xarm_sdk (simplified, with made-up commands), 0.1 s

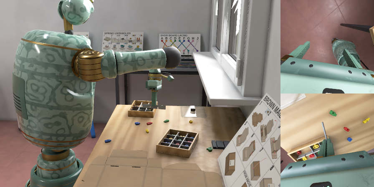R 490 -102 74, -13 -11 -99, -76 -63 17, 2. L 347 403 131, 0 0 -100, 0 -100 0, 110. Base. Camera -401 -1282 574, 54 79 -29, 82 -57 -1
right.set_servo_cartesian([490.0, -102.1, 74.2, 170.2, 0.0, -50.6])
right.set_gripper_position(14)
left.set_servo_cartesian([347.1, 402.6, 131.2, -180.0, 0.1, 0.0])
left.set_gripper_position(850)
base.move(0.0, 0.0, 0.0)

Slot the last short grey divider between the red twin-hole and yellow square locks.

right.set_servo_cartesian([506.6, -40.3, 72.5, 169.4, 0.1, -40.6])
right.set_gripper_position(0)
left.set_servo_cartesian([347.2, 402.5, 131.5, -180.0, 0.0, 0.1])
